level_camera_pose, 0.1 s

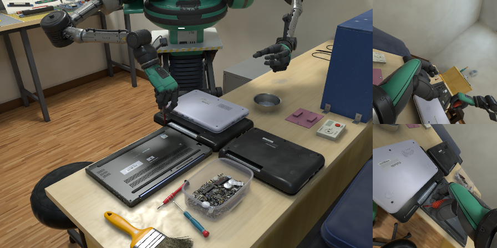R -80 494 932, -15 99 3, 83 15 -54, 10, tips 16 32 124, 24 58 125, 7 56 125, -10 43 56, -22 42 51. L 239 377 1042, -89 2 -46, -46 3 89, 42, tips 15 -18 124, 23 -75 126, 6 -75 125, -10 -40 66, -21 -39 60. Base. Camera 584, -1 51 86, 100 2 0
R480623483485599503583515446010t500500500i500500500m500500500r500500500l500500500 L560594510411502454454503589042t500500500i500500500m500500500r500500500l500500500 B500500500

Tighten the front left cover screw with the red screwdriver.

R480624483484599503583515446001t502517495i498490496m500496498
